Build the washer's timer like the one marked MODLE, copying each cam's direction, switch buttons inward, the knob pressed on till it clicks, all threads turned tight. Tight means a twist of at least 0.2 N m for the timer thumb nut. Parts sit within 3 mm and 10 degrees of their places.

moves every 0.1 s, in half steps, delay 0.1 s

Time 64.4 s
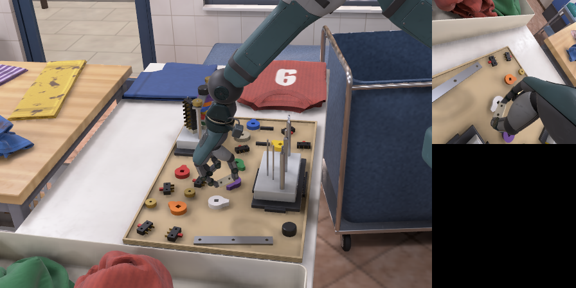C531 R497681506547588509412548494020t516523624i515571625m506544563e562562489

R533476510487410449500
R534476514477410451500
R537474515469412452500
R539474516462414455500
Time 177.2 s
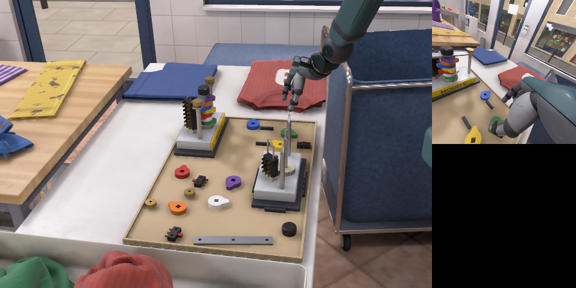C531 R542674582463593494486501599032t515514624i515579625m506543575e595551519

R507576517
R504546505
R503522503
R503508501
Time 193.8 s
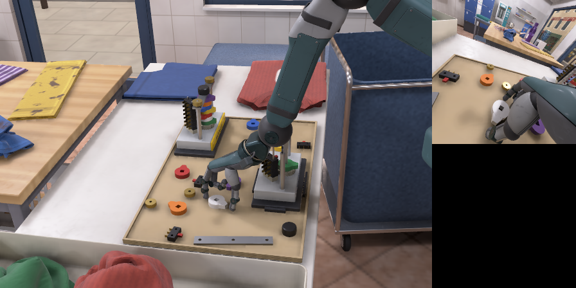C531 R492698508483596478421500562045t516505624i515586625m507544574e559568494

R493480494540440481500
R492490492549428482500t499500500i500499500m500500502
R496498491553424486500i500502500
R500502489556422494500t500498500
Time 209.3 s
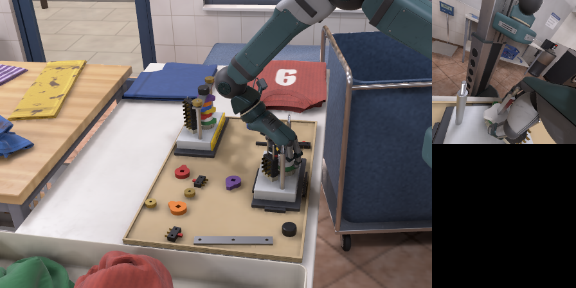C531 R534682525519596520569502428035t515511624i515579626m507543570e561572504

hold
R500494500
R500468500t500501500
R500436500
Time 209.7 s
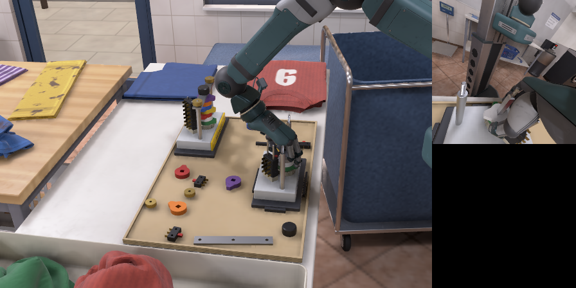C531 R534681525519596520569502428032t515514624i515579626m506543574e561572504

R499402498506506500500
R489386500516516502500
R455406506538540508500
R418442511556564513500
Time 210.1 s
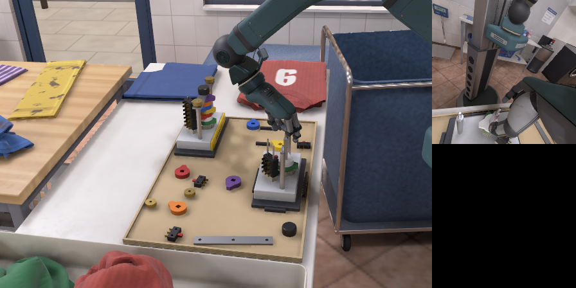C531 R532661526519595527563509423032t515515624i515579626m506543574e567561501

R400484514562582519500
R403512517558590523500
R413526520549596529500
R418530522542598532500
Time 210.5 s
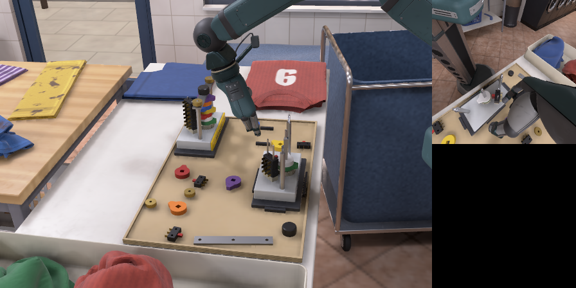C531 R513657530531581550507550414032t515515624i515579626m506543574e566562498

R424532521535600535500
R427534522527602538500
R432534524520602542500
R435534525512600543500
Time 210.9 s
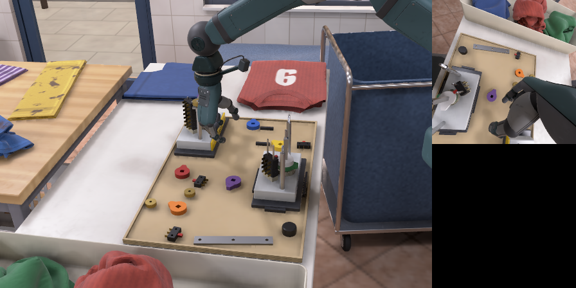C531 R498664533546580539440560448032t515515624i515579626m506543574e563566499

R437538525506600545500
R438542524500600550500
R440546523492598553500
R443550524487596556500
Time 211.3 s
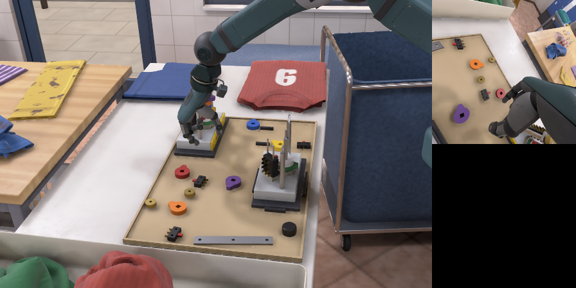C531 R484672538535593510407535508032t515515624i515579626m506543574e562568501

R443562524481590558500
R447570523477582558500
R461568516478562546500
R476558510484542533500
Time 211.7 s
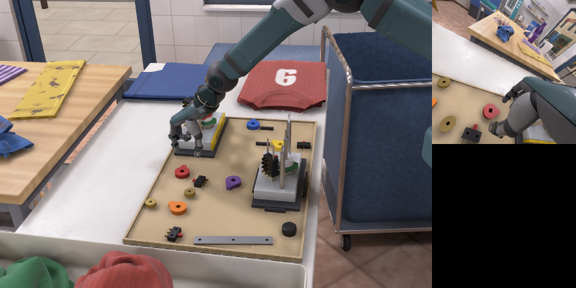C531 R471684541495599485421505562032t515515624i515579626m506543574e560573504

R489540505491522519500
R497520503498510510500
hold
hold
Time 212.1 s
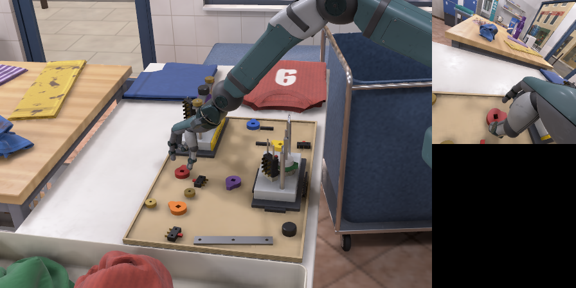C531 R468691542480596481431500572032t515515624i515579626m506543574e558579506

R502502499500500500500
hold
R500500500
hold
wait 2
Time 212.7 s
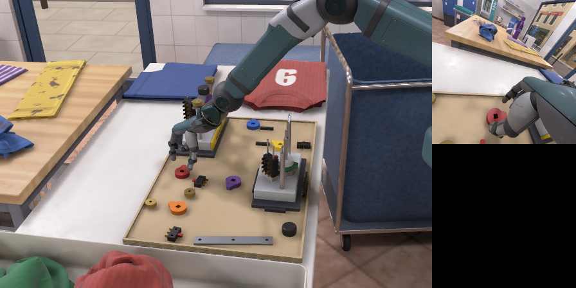C531 R468691542480596481431500572032t515515624i515579626m506543574e558579506

R500516500
R499532503
R499536503
R498530501
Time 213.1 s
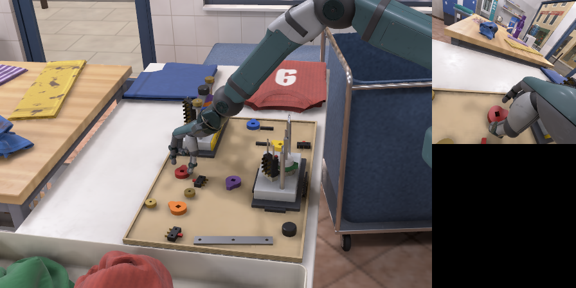C531 R468695542480596481431500572032t515515624i515579626m506543574e557582507

R500518500
hold
hold
R500502500
Ri500500499
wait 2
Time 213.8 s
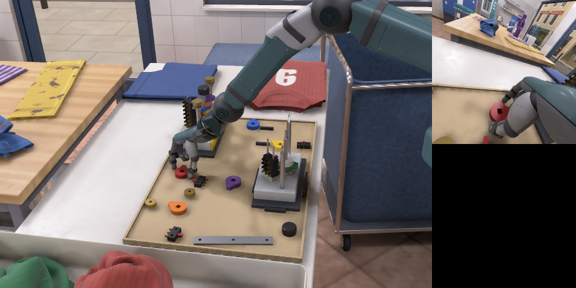C531 R468698543480596481431500572031t515515624i515579625m506543574e556585507

hold
Rt500505500i500495500
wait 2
Rt500505500i500496501
Rt500505500i500496501
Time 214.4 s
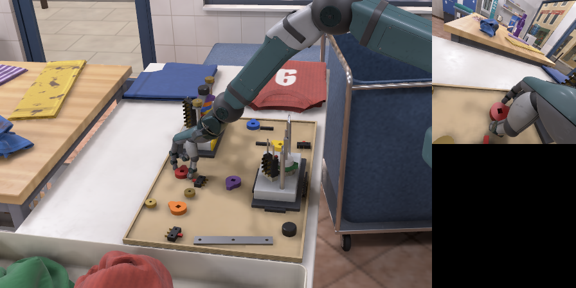C531 R468698542480596481431500572028t515516625i515574625m506543574e556585507

Ri500496500
Rt500505500i500493500
Rt500501500i500496500
Rt500505499i500495499
Rt500509498i501491498m500500498
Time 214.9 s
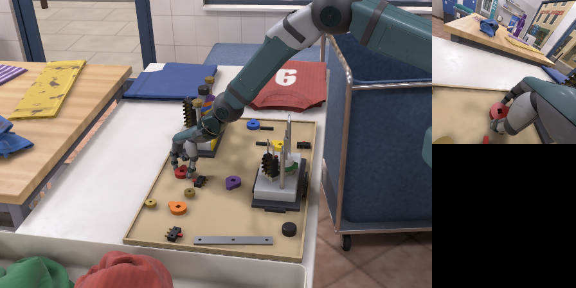C531 R468698543480596481431500572023t515519625i515571626m506543574e556585507

Rt500512498i501489497m500500497
hold
Rt500512498i501488497m500500497
Rm500500497
R502488499503494497500m500500497
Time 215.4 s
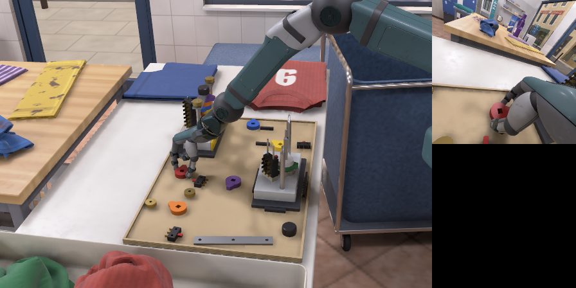C531 R468698543480596481431500572021t515521624i515570625m506543571e556585507

R504468498508484488500
R510442493514466472500t501510498i502490498m500500497
R527424486521442456500t500507499i501494499m500500497
R540420481525424446500t500506499
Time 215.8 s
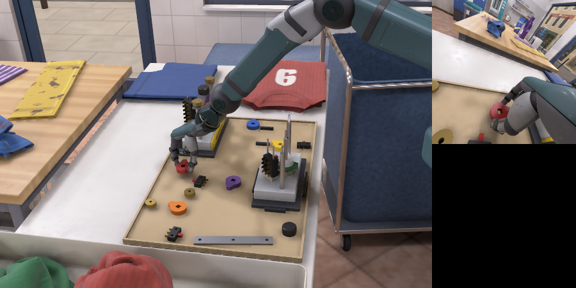C531 R470692542492598485423504563021t515521624i515570625m506544568e557581506

R549428477522412443500t501508499i501493499m500501499
R553442476517404443500t501509499i501492499m500501499
R555452477510400446500t501510498i502490498m500501498
R560458477504398448500t500510498i501489498
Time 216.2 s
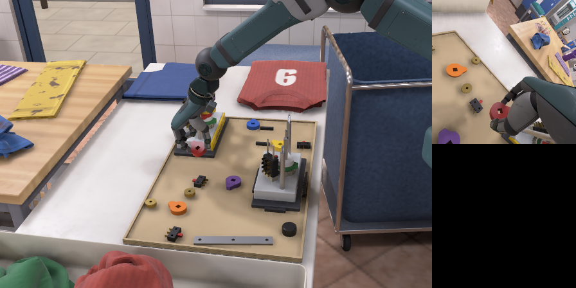C531 R481678539533594509406531512022t515521624i515571626m506544565e560573503

R562460476497398451500t500511498i501488497
R564464477489396455500
R567466478482398458500t501511498
R572466480475398461500
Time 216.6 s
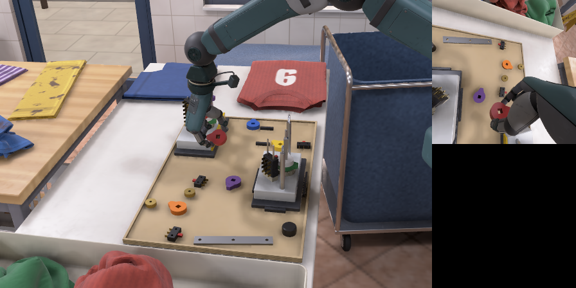C531 R494669535545581539437559450021t515521624i515570625m506545563e560571501

R575466481467398464500
R582466483459400465500
R586466483452404468500
R591468485444410471500
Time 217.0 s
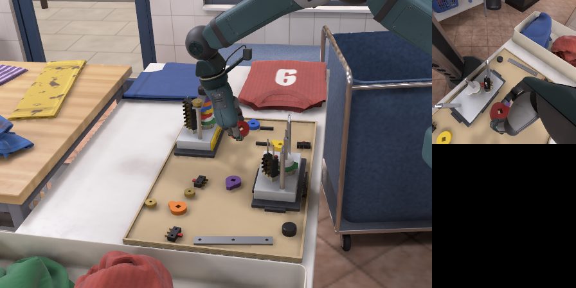C531 R509662532531581550504551414021t515521624i515570625m506545563e562567499

R600470484438418476500
R591480483443434483500
R568494486457458490500
R544504492473478492500
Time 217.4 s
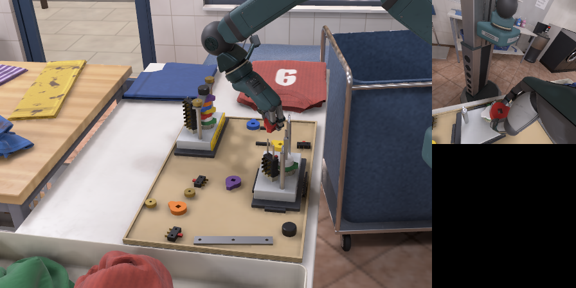C531 R528657527519594529560512421021t515521624i514570625m506545563e567561500

R522506495487490495500t500510498i502490498
R508504499495496498500t500506499i502494499
Ri501495499m500500501
R502500499m500500502
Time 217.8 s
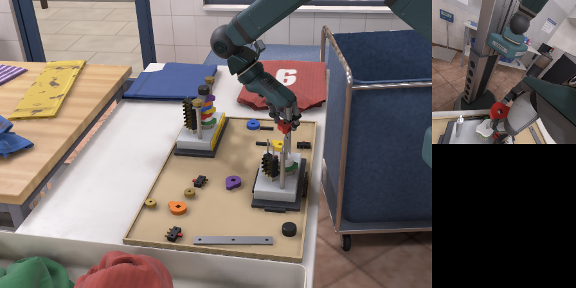C531 R534657526520596519569500427022t515520624i515570625m506545563e568560501

Rt500506499m500500503
hold
hold
R497502499504504498500
R497506497506506498500
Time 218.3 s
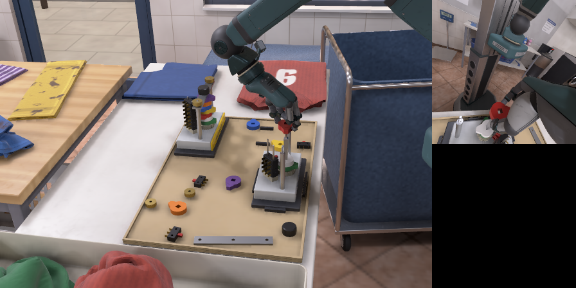C531 R534657526520596519569500427022t515520624i515571625m506545566e569560501

R498518496506506498500
R499528498504504498500
R500534500
R500540500
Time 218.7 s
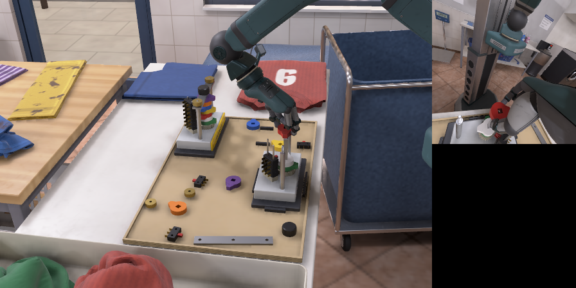C531 R534661525522595522566502425022t515520624i515571625m506545566e567562501

R500554500501500502500
R500566500
R500566500
R500552500t500507499i501493499
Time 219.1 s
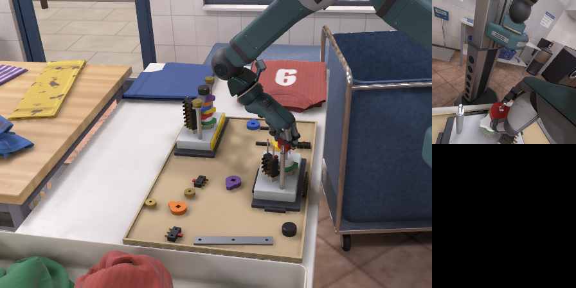C531 R534672526522595522566502425022t516520624i515571625m506545566e563567503

R500530500t499506499i500494499
hold
hold
Ri501494499
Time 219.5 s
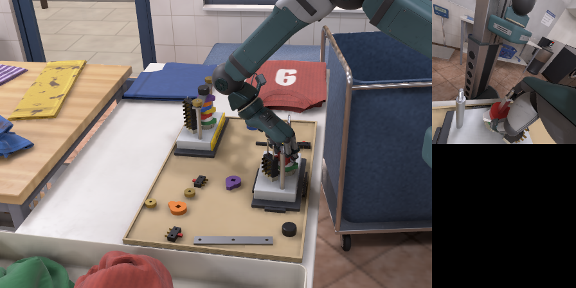C531 R534679526522595522566502425022t516520624i515571625m506545566e561572504

Rt500504499i501495499
Rt500501500i500498500
Rt500499500i500501500
Rt500497500i500503500
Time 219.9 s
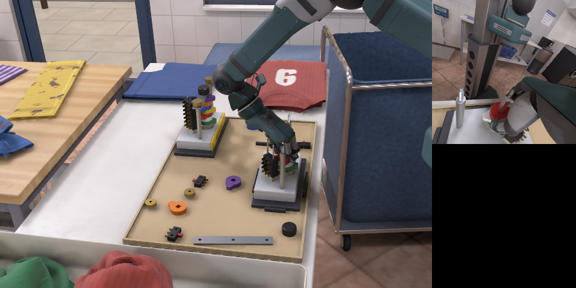C531 R534679526522595522566502425023t516520624i515571625m506545566e561571504

Rt500495500i500505500
Rt500488500i500514500m500499504
Rt500491500i500511500m500499505
Rt500494500m500500505
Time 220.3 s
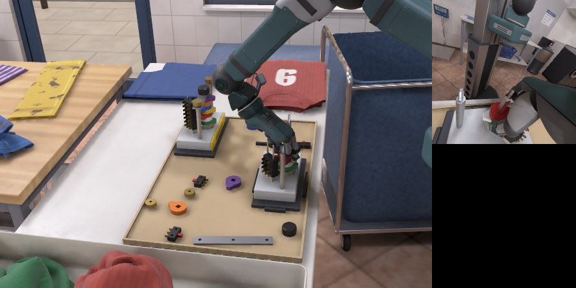C531 R534679526522595522566502425031t515515624i515577626m506544567e561571504

Rt500499500m500500504
Rm500500503
hold
hold
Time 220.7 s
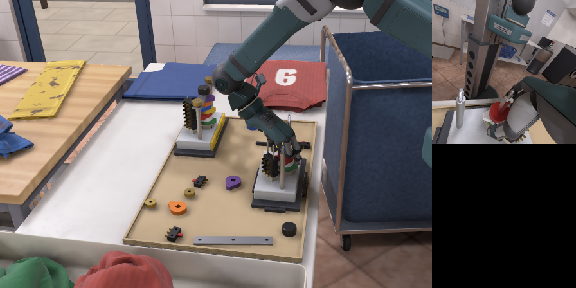C531 R534679526522595522566502425040t515509624i515584626m506544573e561571504

R500494500m500500501
R500470500
R501440502
R502412514500504500500
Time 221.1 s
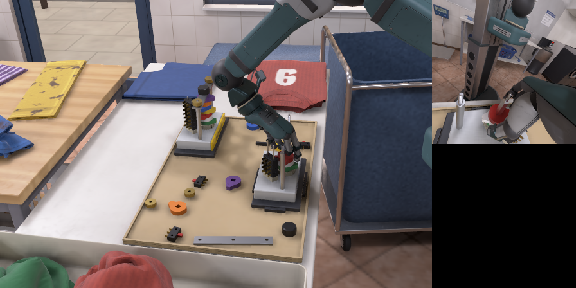C531 R534675526522595522566502425040t515509624i515584626m506544574e562570504

R499410533500508500500
R485454572498512501500
R471508606496514502500
R456540621494512502500
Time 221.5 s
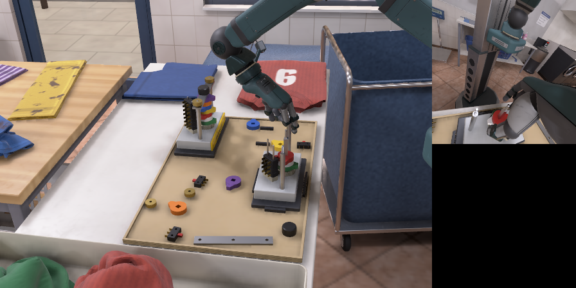C531 R532662536522596520561502421040t515509624i515585626m506544574e567565506

R451548614493506505500
R478560596491498510500
R515574581488496514500
R544582564491496515500
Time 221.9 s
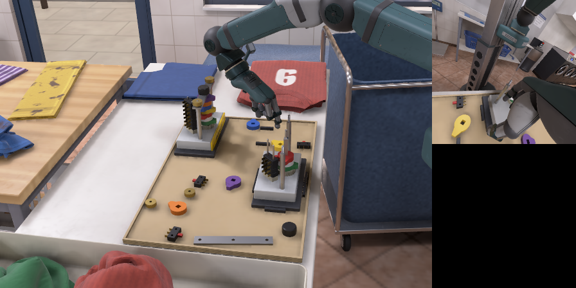C531 R526673559518598513559500419040t515509624i515584626m506544574e562588521

R554584551492500512500
R538570538497502508500
R516550532499504503500
R500528520
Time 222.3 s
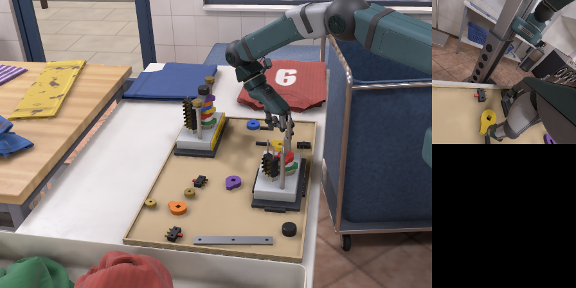C531 R535688569511599508558500419040t515509624i515584626m506544574e567597530

R497514508
hold
R500500500
hold
hold
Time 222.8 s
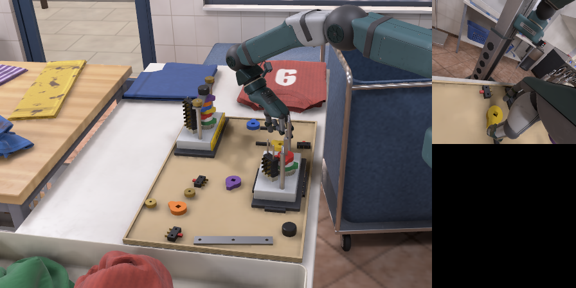C531 R535691571511599507557500418040t515509624i515584626m506544574e567603531

hold
R499516498
R497530497
R497536497
R499528498
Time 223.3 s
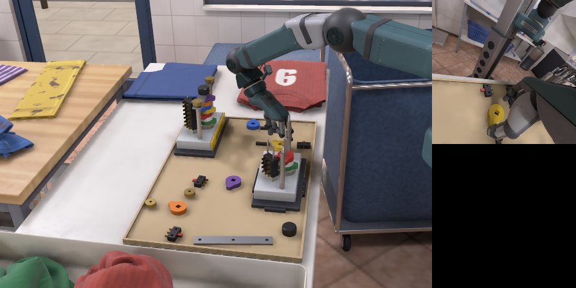C531 R535694571512599508557500418040t515509624i515584626m506544574e567606531

R502518499
R501508502
hold
hold
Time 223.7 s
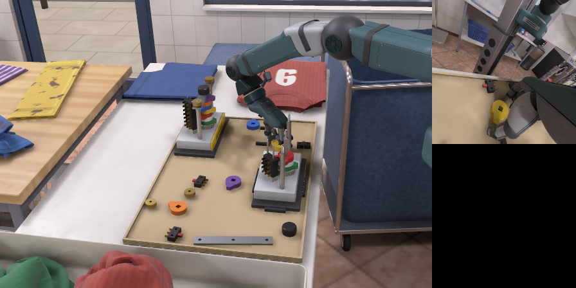C531 R535698571512599508557500418040t515509624i515584626m506544574e567609531

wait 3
Rt500504500i501496500
hold
Ri500496500
Rt500504500i500495500
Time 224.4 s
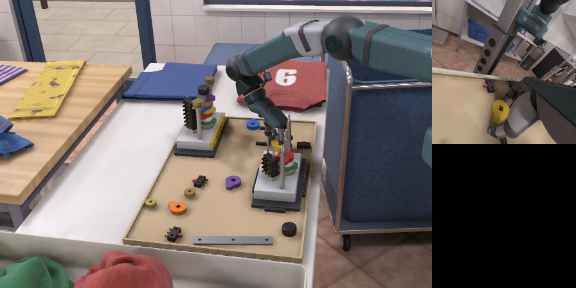C531 R535698571511599508557500418036t515512624i516581626m506544574e567609532

Ri500495500
Rt500504500i500495500
Rt500504500i500498500
Rt500503500i500497500m500500499
Ri500496499m500500497
Rt500504499i500495499
R499496498506506500500m500500497
